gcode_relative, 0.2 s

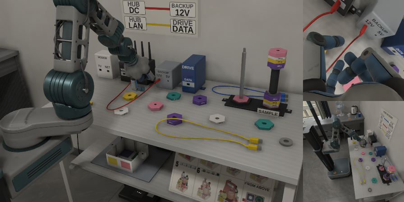R 606 -123 887, 63 1 -78, -7 -99 -7, 9, tips 0 -39 157, -24 0 105, 0 -11 130, -45 0 157. Base. Camera -444 -808 1442, 75 48 -47, 50 -86 -7

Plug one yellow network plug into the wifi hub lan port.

G91 G1 X0.0 Y0.0 Z0.0 A0.0 B0.0 C0.0 S0.0
M100 (index) 0.9 0.0 -3.6
M100 (middle) 0.0 -4.6 -7.7
M100 (ring) 5.8 0.0 -0.1
